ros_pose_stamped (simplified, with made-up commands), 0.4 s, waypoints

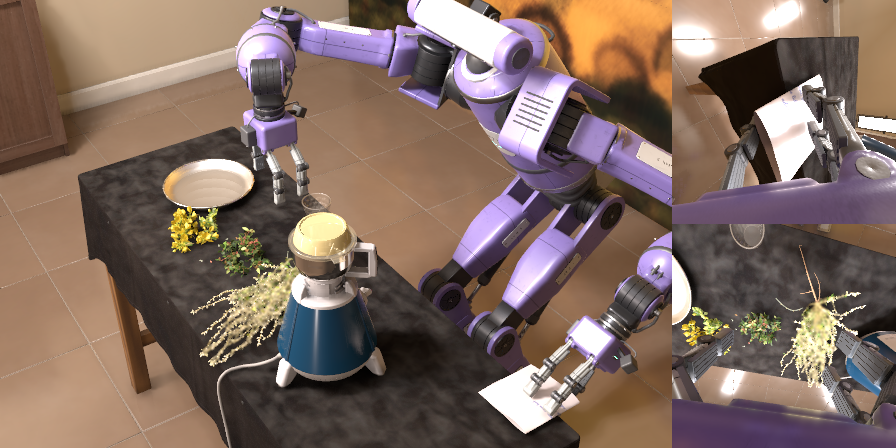R 613 -87 216, 0 0 -100, 0 100 0, 128. L 397 554 -1, 76 0 -65, 65 0 76, 62. Camera 1337 1375 1256, -42 -70 -58, -85 53 -3
right_pose: {position: {x: 0.6125, y: -0.0875, z: 0.2158}, orientation: {x: 0.000, y: 1.000, z: 0.000, w: 0.000}}
right_gripper: {position: 0.1279}
left_pose: {position: {x: 0.3972, y: 0.5544, z: -0.0007}, orientation: {x: 0.643, y: 0.640, z: 0.297, w: 0.299}}
left_gripper: {position: 0.0625}

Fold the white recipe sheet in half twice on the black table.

right_pose: {position: {x: 0.6125, y: -0.0875, z: 0.2157}, orientation: {x: 0.000, y: 1.000, z: 0.000, w: 0.000}}
left_pose: {position: {x: 0.4001, y: 0.5540, z: -0.0122}, orientation: {x: 0.642, y: 0.639, z: 0.298, w: 0.300}}
left_gripper: {position: 0.0569}
